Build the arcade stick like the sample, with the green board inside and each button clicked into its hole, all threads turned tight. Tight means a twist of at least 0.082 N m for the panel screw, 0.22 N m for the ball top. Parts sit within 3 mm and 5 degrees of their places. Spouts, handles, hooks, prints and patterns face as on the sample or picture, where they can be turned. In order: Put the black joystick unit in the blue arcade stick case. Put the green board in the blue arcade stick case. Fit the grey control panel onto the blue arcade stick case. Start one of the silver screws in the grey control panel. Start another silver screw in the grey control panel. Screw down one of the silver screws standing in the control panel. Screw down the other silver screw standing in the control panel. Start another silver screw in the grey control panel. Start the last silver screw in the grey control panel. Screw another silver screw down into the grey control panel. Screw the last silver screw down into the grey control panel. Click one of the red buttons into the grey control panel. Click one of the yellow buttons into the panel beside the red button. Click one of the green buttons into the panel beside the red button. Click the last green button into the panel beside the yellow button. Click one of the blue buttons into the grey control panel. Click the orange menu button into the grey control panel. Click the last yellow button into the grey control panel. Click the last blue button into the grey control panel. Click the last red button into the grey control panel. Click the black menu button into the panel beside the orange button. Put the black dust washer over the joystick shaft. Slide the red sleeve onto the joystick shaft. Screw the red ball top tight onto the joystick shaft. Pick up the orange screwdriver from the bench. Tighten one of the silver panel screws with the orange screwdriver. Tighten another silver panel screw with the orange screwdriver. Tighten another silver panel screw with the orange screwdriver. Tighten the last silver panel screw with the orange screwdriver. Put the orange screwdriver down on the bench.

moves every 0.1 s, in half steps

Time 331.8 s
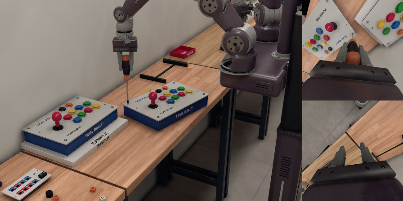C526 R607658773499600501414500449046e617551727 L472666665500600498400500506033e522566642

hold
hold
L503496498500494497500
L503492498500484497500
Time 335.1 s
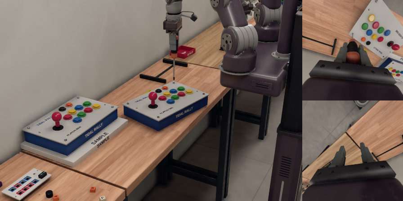C526 R607659773499600501414499449046e617551727 L525663718502600500471501404033e549565668

L501522494501482502500
L500514497
L502504496
hold
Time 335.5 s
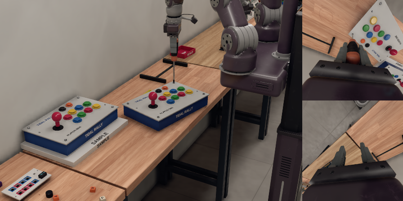C526 R607658773499600501414499449046e617551727 L525665718501600501479501402033e549566669

hold
L500504497499516498500
L500504497500534497500
L502504496502542499500
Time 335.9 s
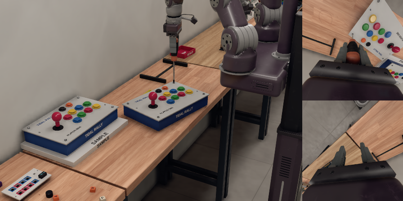C526 R607659773499600501414499449046e617551728 L524665718502600500468501405033e549566669

L502504496502542499500
L500502497502540499500
L500502497500540497500
L500500497500542500500
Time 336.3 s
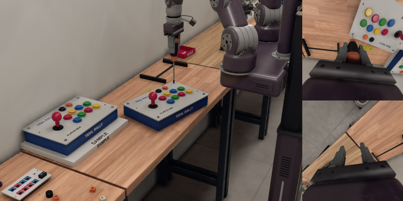C526 R607659773499600501414499449046e617551727 L524666718502600500442501419033e549566669

L502500496500542500500
L502500496502542499500
L499500496502544499500
L500500497502544499500
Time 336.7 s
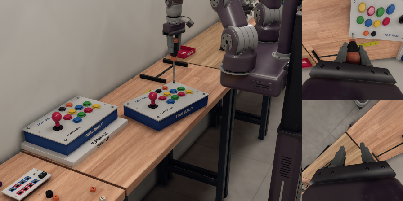C526 R607658773499600501414499449046e617551727 L524666718502600500421501439033e549566669

L500500497500544500500
L500500497500544500500
L500500497500544500500
L500500497500544500500
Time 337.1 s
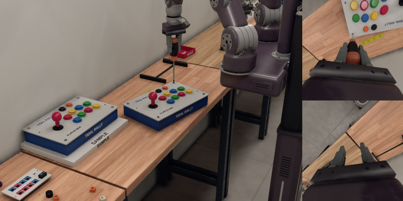C526 R607659774499600501414499449046e617551727 L524666718501600499407501464033e549566669

L500500497502542499500
L500500497502528499500
L500500497500514500500
hold
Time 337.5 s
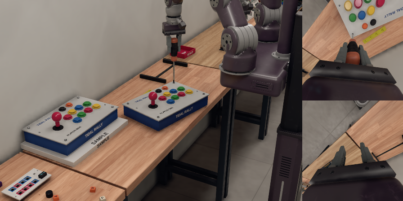C526 R607658773499600501414500449046e617551727 L524666718501600499402501481033e549567669

hold
L500498497500494500500
L502494496500486500500
L504480492500484500500
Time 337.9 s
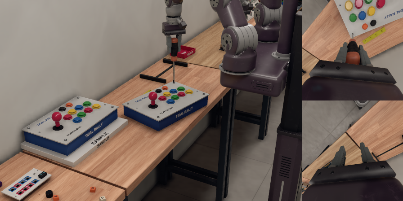C526 R607659774499600501414499449046e617551727 L524666718501600499403501477033e549566669

L511466487500486500500
L529464469500478500500
L551474448500468500500
L561484438499464498500
